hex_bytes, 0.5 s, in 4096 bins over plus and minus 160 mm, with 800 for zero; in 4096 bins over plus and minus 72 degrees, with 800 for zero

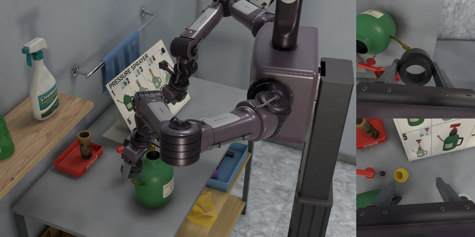R -36 1207 1698, -33 92 19, 59 5 81, 84. L -136 1167 1315, -26 96 14, -48 -1 -88, 66. Base. Camera 2220, 0 60 80, 100 -1 0

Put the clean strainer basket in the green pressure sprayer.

462C9F75A78B7A38D43C38008008008008008007CC800800800
